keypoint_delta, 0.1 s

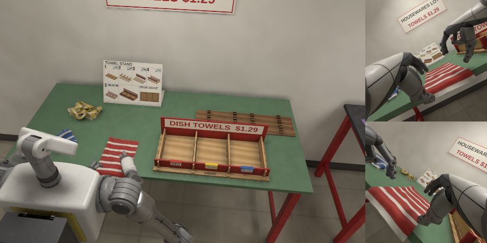R -306 1288 976, -22 80 56, -25 -60 76, 70, tips 12 8 134, 25 94 136, 6 94 135, -11 43 71. L -441 1305 924, 23 76 61, -9 64 -76, 69, tips 12 -8 134, 26 -94 135, 7 -94 135, -11 -43 71. Base. Camera 1363, 1 70 72, 100 -1 0

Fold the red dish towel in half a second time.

R492518461497489530521481517t500501500i500500500m500500500r500500500 L485515487507493518506474513t500500500i500500500m500500500r500500501 B500500500
